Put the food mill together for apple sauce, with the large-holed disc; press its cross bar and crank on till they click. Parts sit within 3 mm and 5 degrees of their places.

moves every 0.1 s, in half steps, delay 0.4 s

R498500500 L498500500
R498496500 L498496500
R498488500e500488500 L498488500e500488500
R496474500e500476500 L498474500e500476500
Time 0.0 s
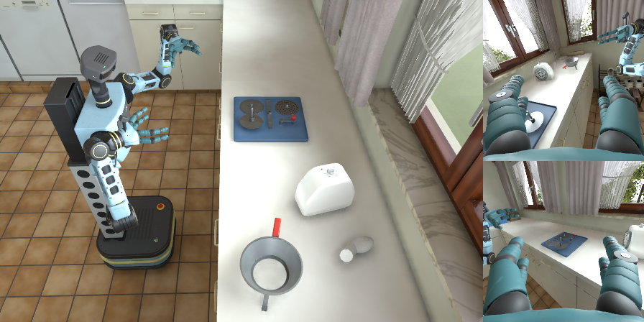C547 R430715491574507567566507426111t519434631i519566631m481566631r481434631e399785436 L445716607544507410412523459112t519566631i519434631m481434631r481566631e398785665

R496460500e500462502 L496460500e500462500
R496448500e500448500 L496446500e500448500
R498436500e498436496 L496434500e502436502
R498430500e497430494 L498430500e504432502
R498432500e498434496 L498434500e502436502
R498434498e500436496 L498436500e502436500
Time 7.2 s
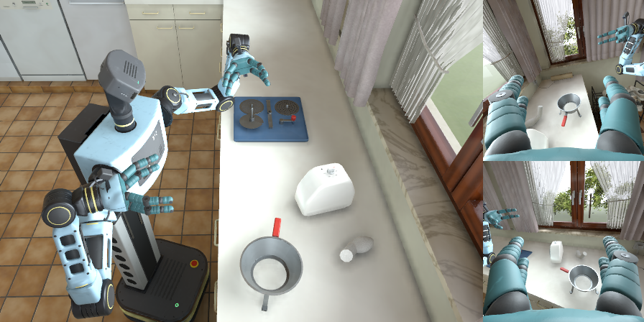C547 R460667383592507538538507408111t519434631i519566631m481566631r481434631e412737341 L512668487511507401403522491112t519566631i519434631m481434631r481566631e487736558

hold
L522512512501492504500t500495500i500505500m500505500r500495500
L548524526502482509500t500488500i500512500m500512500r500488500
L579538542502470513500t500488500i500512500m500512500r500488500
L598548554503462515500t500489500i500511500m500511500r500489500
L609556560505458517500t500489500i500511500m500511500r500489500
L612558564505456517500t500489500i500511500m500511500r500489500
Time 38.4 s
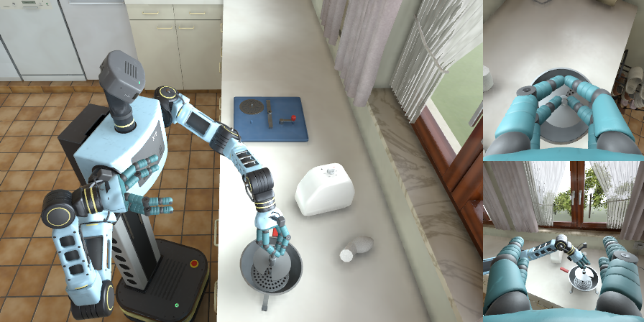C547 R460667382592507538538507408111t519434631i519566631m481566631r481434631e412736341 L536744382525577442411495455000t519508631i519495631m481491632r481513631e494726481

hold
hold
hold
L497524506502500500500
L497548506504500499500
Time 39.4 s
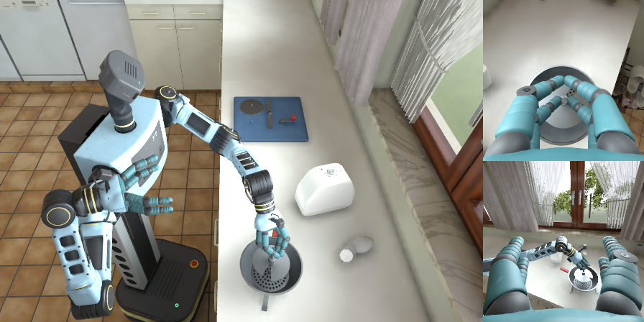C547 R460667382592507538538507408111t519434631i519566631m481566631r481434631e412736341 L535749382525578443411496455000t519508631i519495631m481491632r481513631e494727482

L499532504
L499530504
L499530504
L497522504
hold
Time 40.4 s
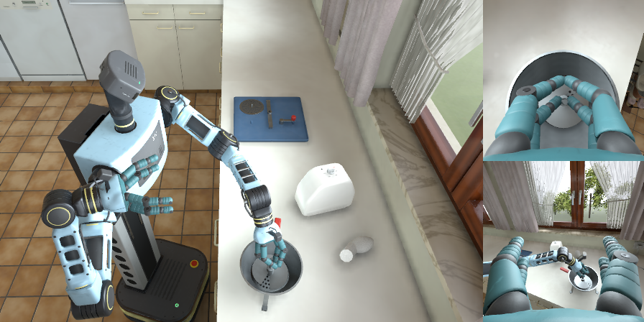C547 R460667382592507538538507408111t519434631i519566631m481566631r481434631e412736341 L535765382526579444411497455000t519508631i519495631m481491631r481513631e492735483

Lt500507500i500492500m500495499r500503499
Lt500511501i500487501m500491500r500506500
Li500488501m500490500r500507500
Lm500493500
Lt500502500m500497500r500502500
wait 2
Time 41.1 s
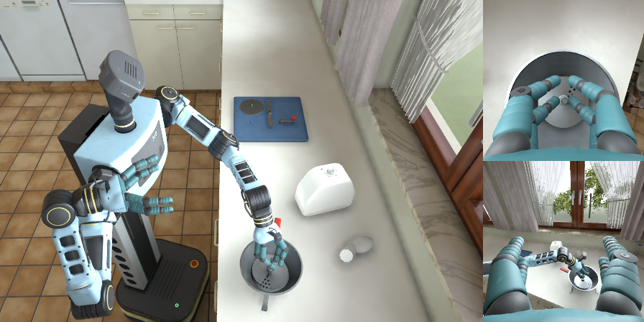C547 R460667382592507538538507408111t519434631i519566631m481566631r481434631e412736341 L535765382525579444411497455014t519516631i519486631m481485631r481516631e492735483

hold
L499468504t500507500i500493500m500494500r500507500e499492494
L499438506
L501404518
L501386537r500502500
L507390569
L510402598500498500500m500499500
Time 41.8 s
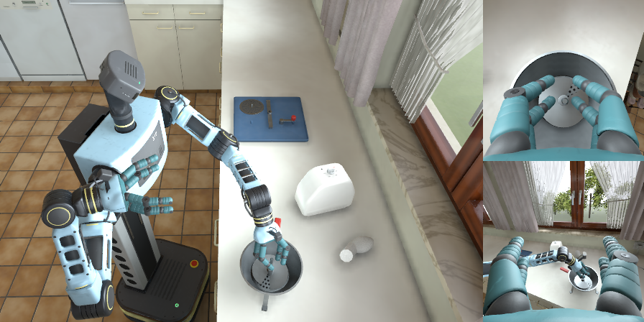C547 R460667382592507538538507408111t519434631i519566631m481566631r481434631e412736341 L535763383525579444411497455029t519523631i519478631m481478631r481522631e492735483

L511418620e533506580
L509430632
L506440636502498500500
L506446640502496500500
L501454643502494500500
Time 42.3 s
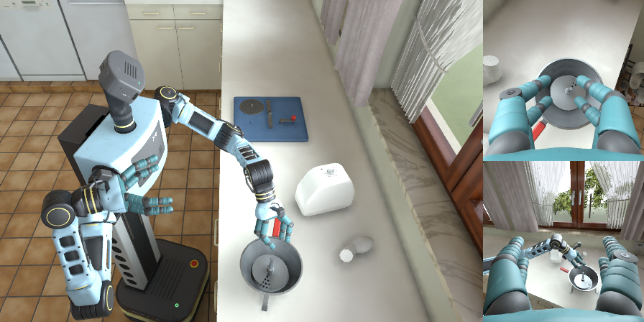C547 R460667382592507539538507408111t519434631i519566631m481566631r481434631e412736341 L537743393526578444411497454036t519526631i519474631m481474631r481526631e497730489

L498460646502494500500e508514597
L494468648502494500500e499520598
L492476649502492502500
L488484648502490502500
L485488650502490502500
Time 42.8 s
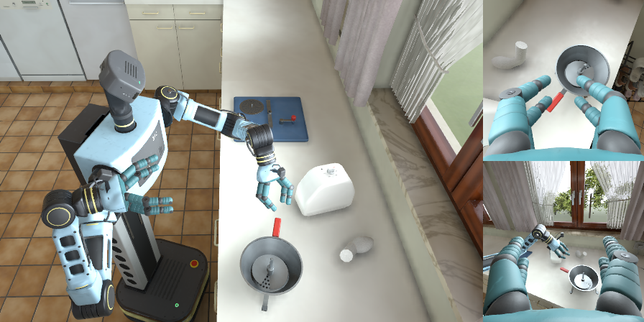C547 R460667382592507539538507408111t519434631i519566631m481566631r481434631e412737341 L538731420528578444412498452036t519526631i519474631m481474631r481526631e502732508

L483494650504488501500
L481498651504486501500
L481500649504484501500e453492629
L481500649502480500500
L485500650502478500500
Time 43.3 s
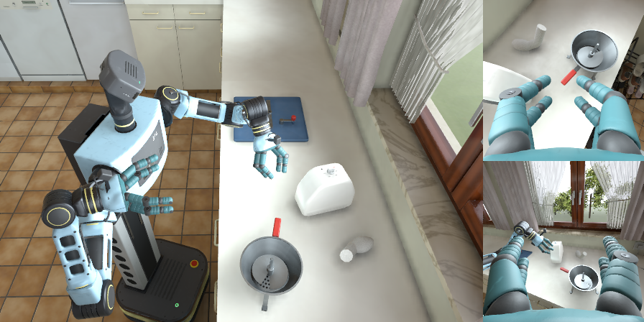C547 R460667382592507539538507408111t519434631i519566631m481566631r481434631e412737341 L536727448531578446415497447036t519526631i519474631m481474631r481526631e500736529

L488500648502476500500
L494500648504474503500e417482604
L500502647504472503500e411482593
L506506646504470501500e410494576
L513514645504468501500e416516553
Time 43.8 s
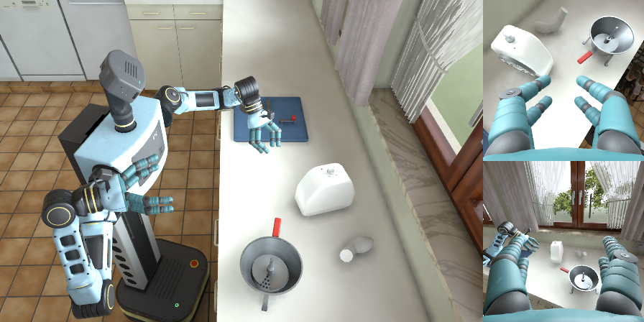C547 R460667382592507539538507408111t519434631i519566631m481566631r481434631e412737341 L533727478538578451423498437036t519526631i519474631m481474631r481526631e490736554

L517524642504466501500e430540527
L524536641504466501500
L526548638504466501500
L526556638504468501500
L525564633504468501500
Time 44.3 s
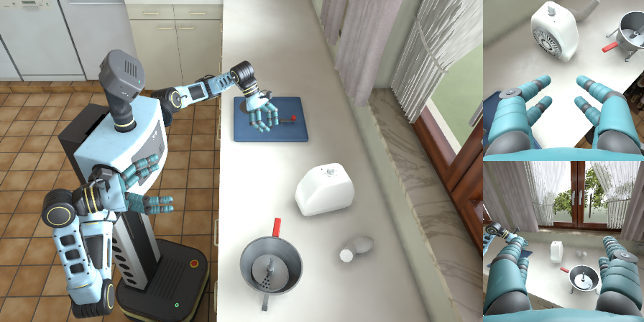C547 R460667383592507539538507408111t519434631i519566631m481566631r481434631e412737341 L535728507547578459436498423036t519526631i519474631m481474631r481526631e473735572

L524570631504470501500
L524574629504470501500
L524576629504470501500
L522576629502470500500
L520574630502472500500e466528487
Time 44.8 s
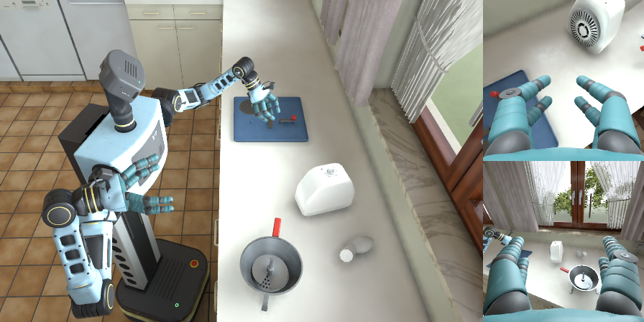C547 R460667383592507539538507408111t519434631i519566631m481566631r481434631e412737341 L540738533554579470454498411036t519526631i519474631m481474631r481526631e461746572

L517572632502472500500
L515570631504474501500
L513566633504472501500
L511562634504474501500
L508556638502472498500e498498502
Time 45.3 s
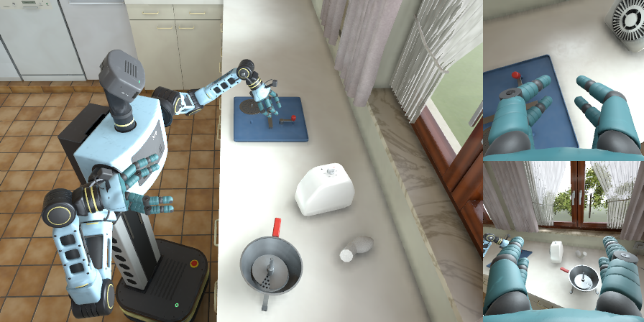C547 R460667383592507539538507408111t519434631i519566631m481566631r481434631e412737341 L545752559558579481471498404036t519526631i519474631m481474631r481526631e452753570

L506552640502474498500e506494503
L504552635502474498500e509492504
L502556625504476501500e511490506
L500564594504482501500
L496566560
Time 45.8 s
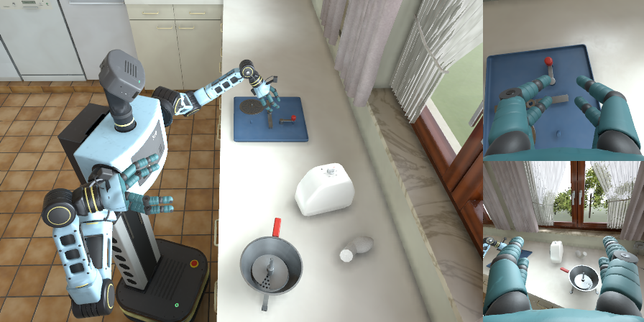C547 R460667383592507538538507408111t519434631i519566631m481566631r481434631e412737341 L548764585560579491487499401036t519526631i519474631m481474631r481526631e449754569

L496550530
L496530511502496500500
hold
hold
hold
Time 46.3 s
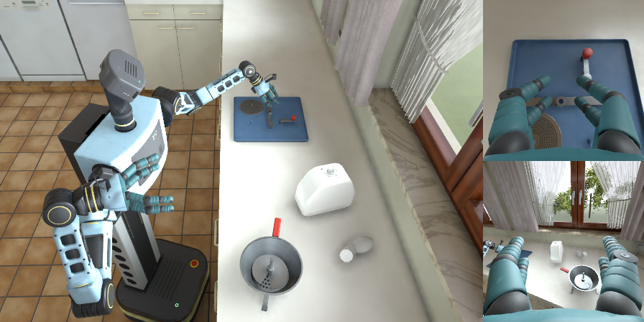C547 R460667383592507538538507408111t519434631i519566631m481566631r481434631e412737341 L549776605561579499499499400036t519526631i519474631m481474631r481526631e451753570

hold
hold
hold
L496498497
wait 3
L496516497
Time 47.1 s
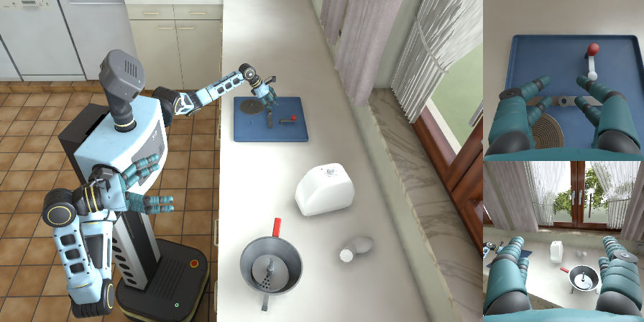C547 R460667383592507538538507408111t519434631i519566631m481566631r481434631e412737341 L549779606561579500501500400036t519526631i519474631m481474631r481526631e451754569

L496534497
L496546497
L496548499
L496542499
L496534499
L496520499
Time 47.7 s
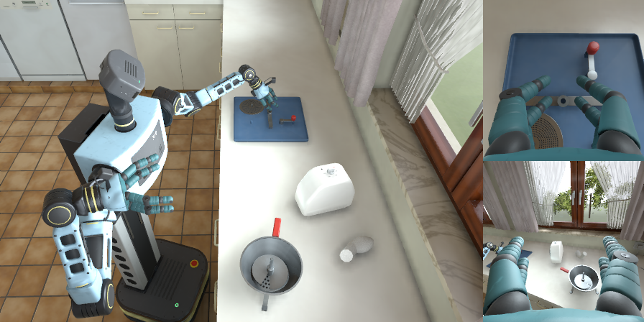C547 R460667383592507538538507408111t519434631i519566631m481566631r481434631e412737341 L549781605561579500501500400036t519526631i519474631m481474631r481526631e450755569

hold
hold
hold
hold
Lt500494500i500506500m500505500r500496500
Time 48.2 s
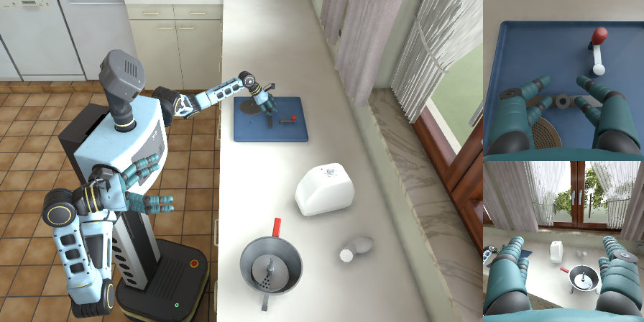C547 R460667383592507538538507408111t519434631i519566631m481566631r481434631e412737341 L549789605561579500501500400036t519526631i519474631m481474631r481526631e449757567

hold
L498502500t500494500i500506500
Lt500494500i500506500m500505500r500495500
Lt500494500i500506500m500505500r500495500
Lt500494500i500506500m500505500r500495500
Lt500494500i500506500m500506500r500501500
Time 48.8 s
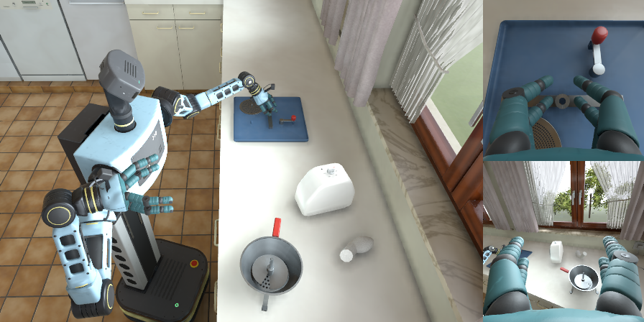C547 R460667383592507538538507408111t519434631i519566631m481566631r481434631e412737341 L548789605561579501501500400026t519521631i519478631m481476631r481525631e449757567

Lt500494500i500506500m500501500r500501500
Lt500494500i500506500
Lt500494500i500506500
Lt500495500i500506500
Lt500498499i500503499m500504499r500497500
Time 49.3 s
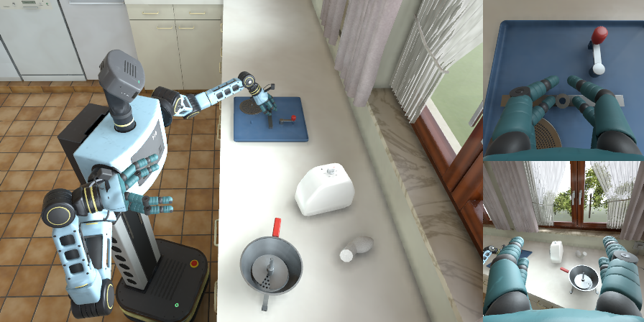C547 R460667383592507538538507408111t519434631i519566631m481566631r481434631e412737341 L548789605561579501501500400009t519512631i519487631m481480632r481522631e449757567

Lt500494496i500510495m500513496r500489497
Lt500498498i500504497m500507498r500494499
Lt500497499i500504498m500507498r500495499
hold
hold
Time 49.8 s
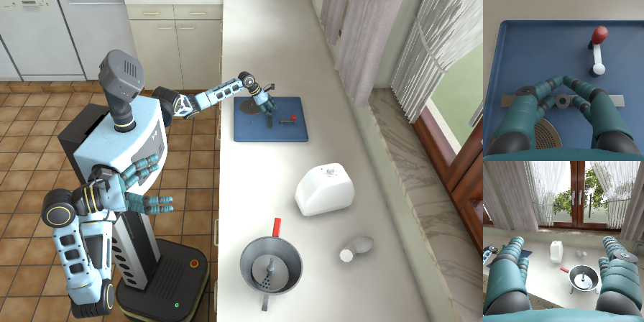C547 R460667383592507538538507408111t519434631i519566631m481566631r481434631e412737341 L548789605561579501501500400000t519506631i519493632m481480631r481522631e449757567

hold
hold
Lt500498499
hold
Li500504498
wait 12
Li500503498
Lt500499499
hold
hold
Lt500498499
hold
hold
hold
hold
hold
hold
hold
hold
Li500504499
hold
hold
hold
hold
hold
hold
hold
hold
hold
L498476500e504500499
L499450496
L502424478500504498500
L503414454500508498500
L505418422500514500500
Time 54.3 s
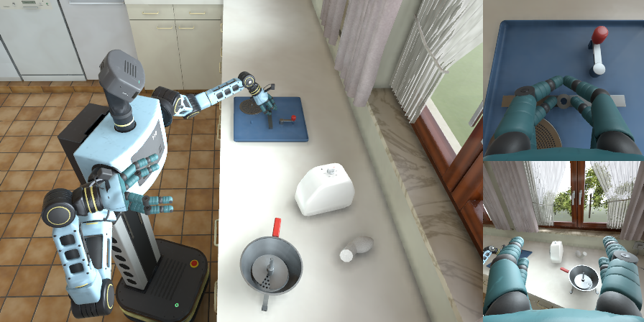C547 R460667383592507538538507408111t519434631i519566631m481566631r481434631e412737341 L548789605561579501501500400000t519506630i519493631m481482631r481519630e449757567

L506424395498518500500e502500500
L507432379498522500500e507502497
L505434371498522500500e509502496
L501434368500524500500e513498498
L498434365500524500500e516496499
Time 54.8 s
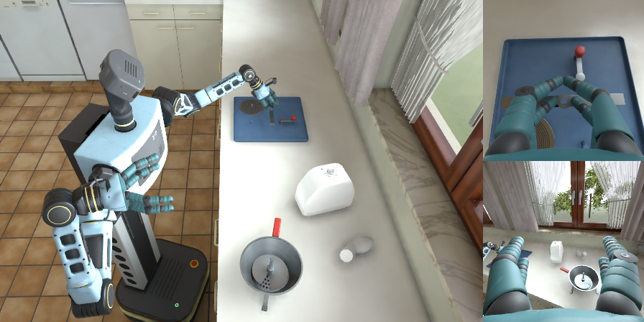C547 R460667383592507538538507408111t519434631i519566631m481566631r481434631e412737341 L549775597561579498496501400000t519506630i519493631m481483631r481520631e449755569

L493434366498526500500e520492502
L489434366498526502500e526488503
L485434367498526502500e530484504
L483434368498526502500e534482505
L478436370498526500500e536478505
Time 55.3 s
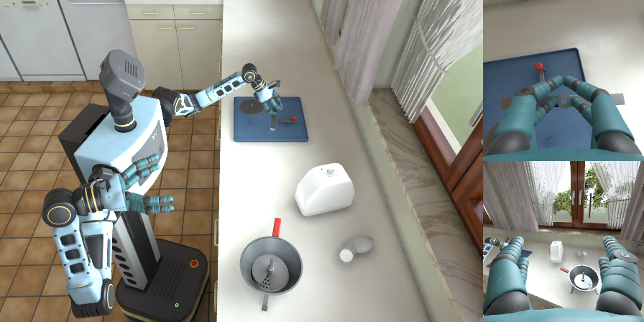C547 R460667383592507538538507408111t519434631i519566631m481566631r481434631e412737341 L551762572560579490482501402000t519506630i519493631m481483631r481520631e451755568

L474436369498526500500i500503499e540474504
L471438368498528500500e544470504
L469438368498528500500e548464503
L466440369498528500500i500503498e553458502
L464440369498528500500e557454499
